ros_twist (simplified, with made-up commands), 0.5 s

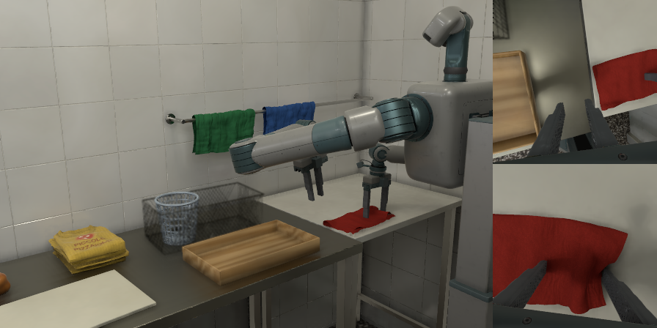R 516 -185 15, 0 4 -100, 8 -100 -4, 99. L 495 155 163, 2 -21 -98, 7 -98 21, 37. Base. Camera -841 1286 710, 83 -51 -24, -53 -85 -2

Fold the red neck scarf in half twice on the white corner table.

right_twist: {linear: {x: 0.002, y: -0.022, z: 0.000}, angular: {x: -0.01, y: 0.01, z: 0.00}}
right_gripper: {position: 0.082}
left_twist: {linear: {x: 0.000, y: -0.001, z: 0.000}, angular: {x: 0.00, y: 0.00, z: 0.00}}
left_gripper: {position: 0.037}
cmd_vel: {linear: {x: 0.000, y: 0.000}, angular: {z: 0.002}}
